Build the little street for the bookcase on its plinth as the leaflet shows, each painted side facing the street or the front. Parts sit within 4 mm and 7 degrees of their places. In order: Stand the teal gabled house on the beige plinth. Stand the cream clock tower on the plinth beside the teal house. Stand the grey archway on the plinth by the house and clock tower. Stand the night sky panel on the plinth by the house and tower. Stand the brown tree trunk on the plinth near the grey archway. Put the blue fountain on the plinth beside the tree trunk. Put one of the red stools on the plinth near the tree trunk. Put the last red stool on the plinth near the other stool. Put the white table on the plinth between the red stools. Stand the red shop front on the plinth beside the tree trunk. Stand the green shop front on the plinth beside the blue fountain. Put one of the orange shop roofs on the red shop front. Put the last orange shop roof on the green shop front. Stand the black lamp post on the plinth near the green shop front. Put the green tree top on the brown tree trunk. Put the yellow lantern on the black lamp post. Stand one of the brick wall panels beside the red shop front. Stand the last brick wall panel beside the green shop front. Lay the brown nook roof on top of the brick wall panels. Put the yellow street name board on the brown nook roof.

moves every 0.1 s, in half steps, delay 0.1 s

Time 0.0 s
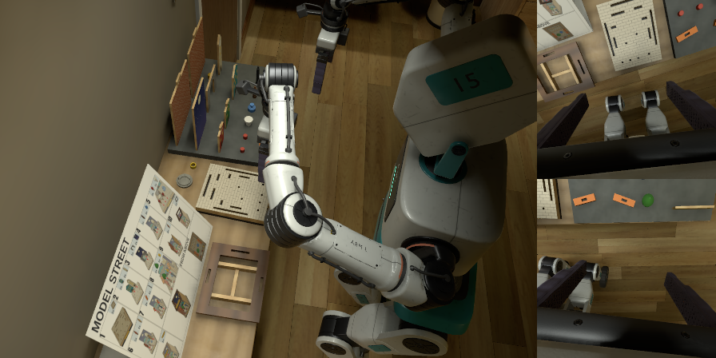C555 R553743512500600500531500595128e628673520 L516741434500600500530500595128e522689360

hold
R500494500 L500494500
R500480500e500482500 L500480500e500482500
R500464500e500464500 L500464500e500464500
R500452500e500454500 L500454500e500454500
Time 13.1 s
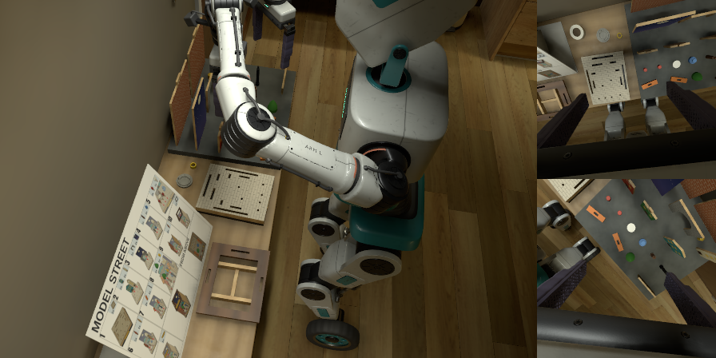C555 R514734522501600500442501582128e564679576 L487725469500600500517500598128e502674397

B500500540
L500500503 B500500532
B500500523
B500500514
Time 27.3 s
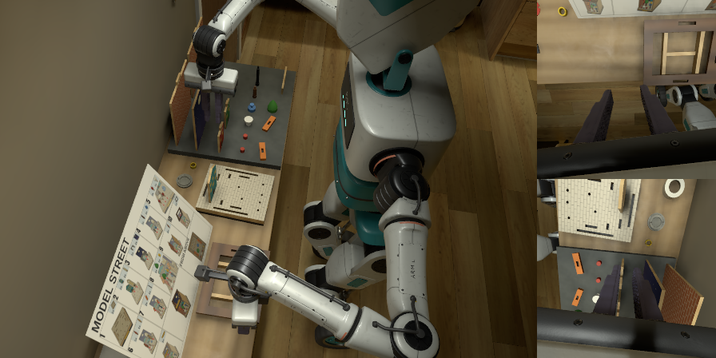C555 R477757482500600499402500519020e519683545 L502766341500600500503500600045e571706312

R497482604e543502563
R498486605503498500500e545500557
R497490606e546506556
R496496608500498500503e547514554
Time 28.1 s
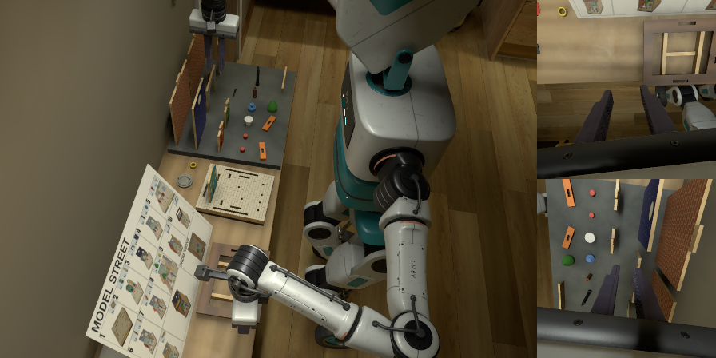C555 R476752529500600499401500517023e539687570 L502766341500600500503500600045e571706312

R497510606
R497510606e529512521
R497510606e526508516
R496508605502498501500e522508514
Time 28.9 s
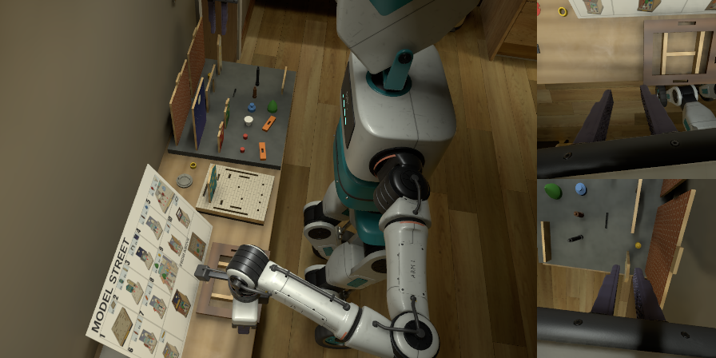C555 R475756573500600499401500515023e550694578 L502766341500600500503500600045e571706312

R499516509
hold
hold
hold
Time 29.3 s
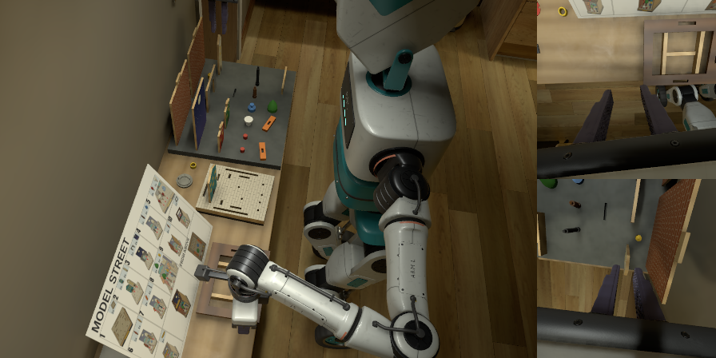C555 R475759577500600500401500515023e550695578 L502766341500600500503500600045e571706312

R500512500500498500500
R500528497
R501538498
R500538500
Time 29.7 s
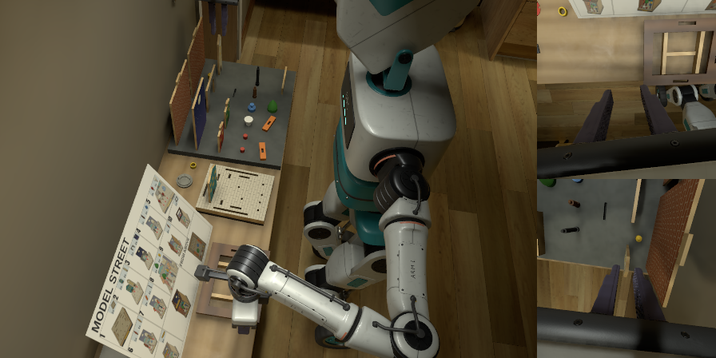C555 R475762576500600500401500514023e550696579 L502766341500600500503500600045e571706312

R500534500
R498526499
R500516500
hold
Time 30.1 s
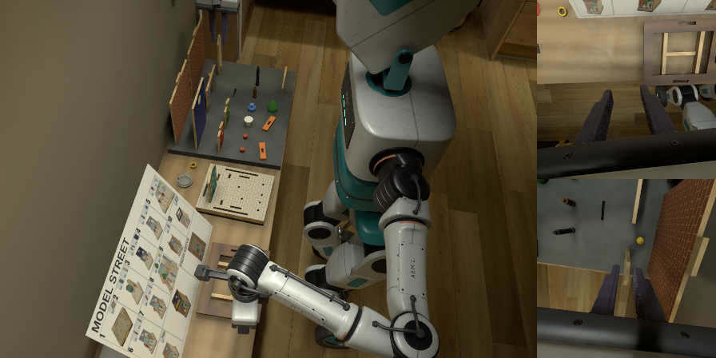C555 R475770576500600500401500514023e550698579 L502766341500600500503500600045e571706312

hold
R500500500500500500477
hold
hold
hold
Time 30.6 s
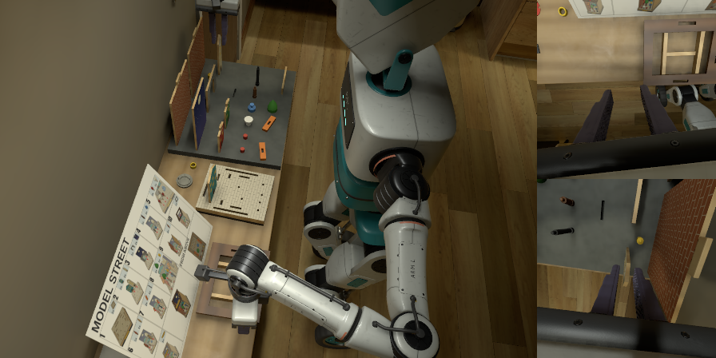C555 R475770576500600500401500514023e550698579 L502766341500600500503500600045e571706312

hold
hold
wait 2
R500486500
R500472500
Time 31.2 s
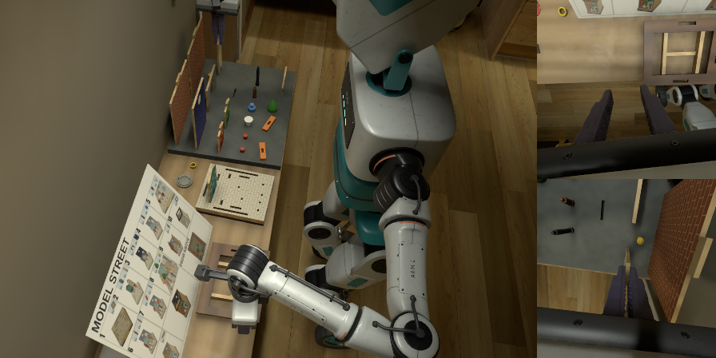C555 R475770576500600500401500514005e550698579 L502766341500600500503500600045e571706312

R500458500e500482497
R502454494
R515456466
R528464437
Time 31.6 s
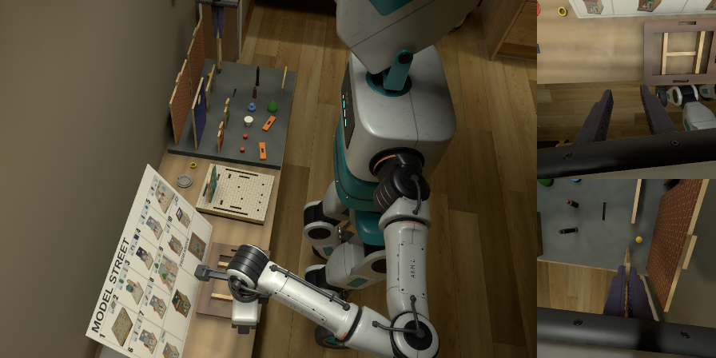C555 R475762576500600500401500514005e550696579 L502766341500600500503500600045e571706312

R540478418501502498500
R545492407
R546498402e512494504
R546500402e503492500
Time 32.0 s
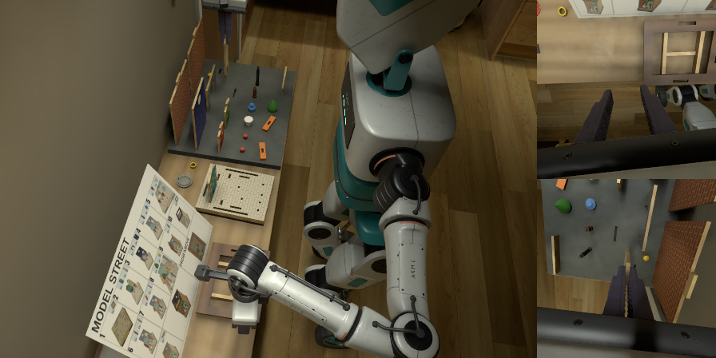C555 R483757559500600501401500515005e555695580 L502766341500600500503500600045e571706312

R545500400498502499500e497492498
R545500400e489492495
R541500399497502498500e479486488
R533500396497502498500e465478477
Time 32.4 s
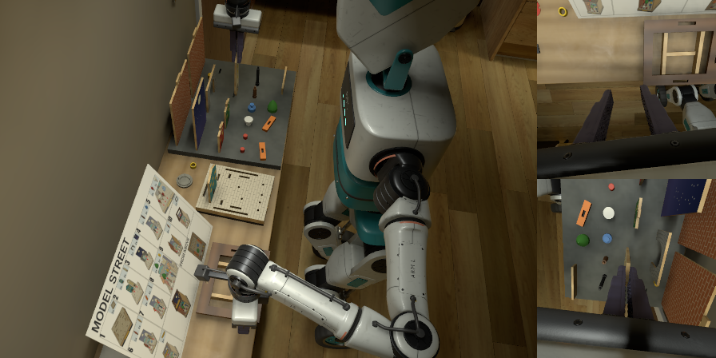C555 R492757538499600502401499516005e554693580 L502766341500600500503500600045e571706312

R523500393
R514498392
R501500392498502499500
R491500393e431472438
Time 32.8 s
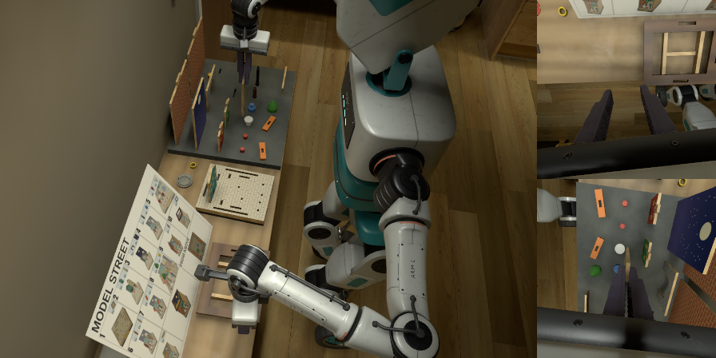C555 R497757515500600501401500517005e544688573 L502766341500600500503500600045e571706312

R477498395497502500500e432470426
R469498396
R465498398
R462500399499502502500
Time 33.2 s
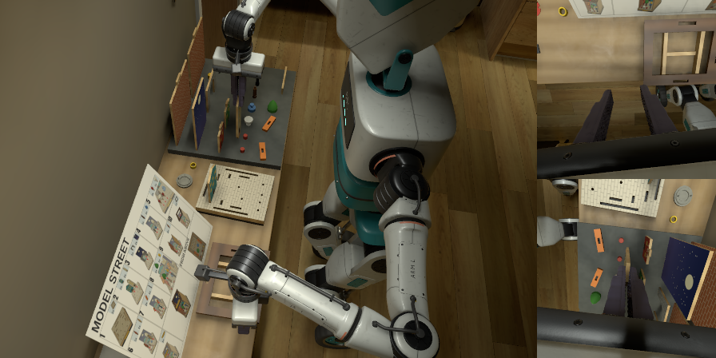C555 R493756492501600501402501518005e528682557 L502766341500600500503500600045e571706312

R459498399
R461500403499502502500e458496408
R465510415e469500421
R472520433e475510435
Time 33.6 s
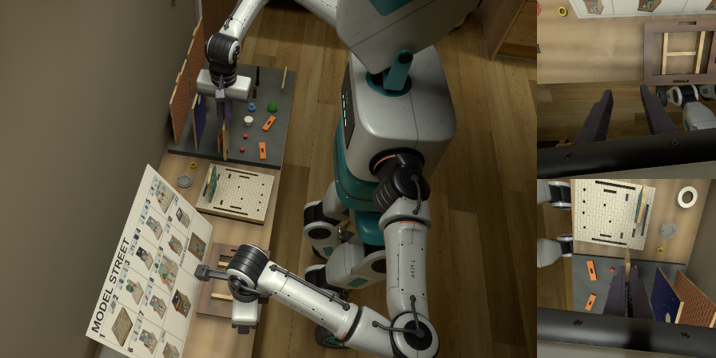C555 R484756470501600501402501520005e516681537 L502766341500600500503500600045e571706312

R484528461e484516464 L500500500
R493528485e494512488
R497518498
hold
